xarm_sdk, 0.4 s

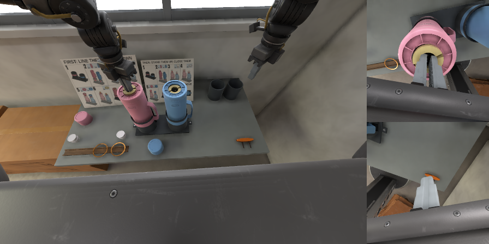R 498 -301 363, -1 0 -100, 58 -81 -1, 0. L 500 198 324, 0 0 -100, -41 -91 0, 6. Base. Camera 116 -5 693, 49 -3 -87, -6 -100 0
right.set_servo_cartesian([497.7, -300.9, 363.3, -179.6, 0.1, 35.6])
right.set_gripper_position(0)
left.set_servo_cartesian([500.3, 197.7, 323.9, -179.9, -0.2, -24.4])
left.set_gripper_position(48)
base.move(0.0, 0.0, 0.0)

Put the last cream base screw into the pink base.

right.set_servo_cartesian([497.6, -300.3, 363.5, -179.6, 0.2, 35.6])
right.set_gripper_position(2)
left.set_servo_cartesian([500.5, 198.7, 315.8, -180.0, -0.1, -46.3])
left.set_gripper_position(85)
